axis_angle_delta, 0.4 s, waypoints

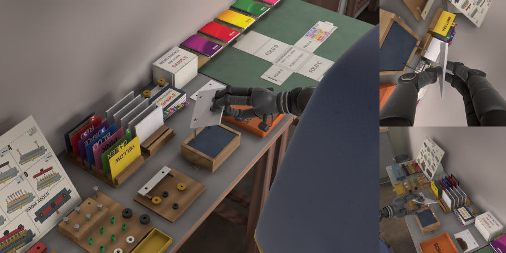R 633 -133 997, 77 56 -32, 7 42 90, 0, tips 0 -10 175, 15 10 178, -15 10 178. Base. Camera -295 657 2028, 59 -44 -67, -59 -81 0

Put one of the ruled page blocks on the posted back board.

position: -1.0 -0.6 -4.7; rotation: 0.56 0.17 -0.81 29.1; thumb: 0.0 2.6 -1.4; index: 0.0 -2.2 -1.1; middle: 0.0 -2.2 -1.1
base: 0.0 0.0 0.0
